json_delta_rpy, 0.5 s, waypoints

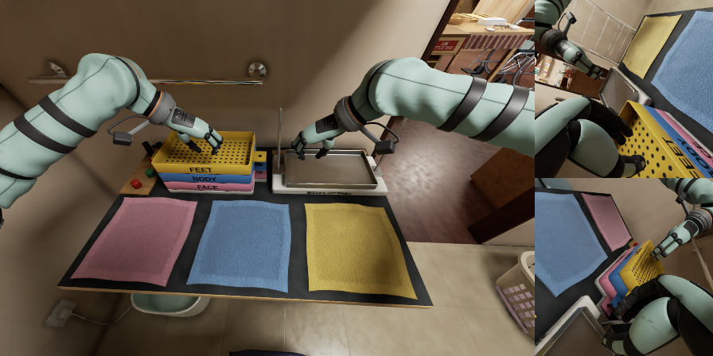R 581 -74 160, 27 -1 -96, 0 100 -1, 24, tips 13 22 104, 18 57 106, 4 58 105. L 587 177 164, 28 0 -96, 0 100 0, 24, tips 13 -21 104, 17 -58 105, 3 -58 106. Base. Head 3 32. Camera 232 5 471, 66 5 -75, 5 -100 -2

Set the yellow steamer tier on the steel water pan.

{"right": {"position": {"x": 19.3, "y": 138.1, "z": -6.2}, "rotation": {"roll": 0.2, "pitch": 0.4, "yaw": 0.0}, "grip": 0.30, "thumb": {"thumb_x": 0.1, "thumb_y": -0.8, "thumb_z": 0.2}, "index": {"index_x": 0.0, "index_y": -0.1, "index_z": 0.0}, "middle": {"middle_x": 0.0, "middle_y": 0.1, "middle_z": 0.0}}, "left": {"position": {"x": 12.3, "y": 141.3, "z": -9.0}, "rotation": {"roll": 0.1, "pitch": 1.1, "yaw": -0.1}, "thumb": {"thumb_x": 0.0, "thumb_y": 0.2, "thumb_z": -0.1}, "index": {"index_x": 0.0, "index_y": 0.2, "index_z": 0.0}, "middle": {"middle_x": 0.0, "middle_y": -0.1, "middle_z": 0.0}}, "base": {"forward": 0.0, "left": -0.1, "turn_left": 0.0}, "head": {"pan": 0.0, "tilt": -0.1}}
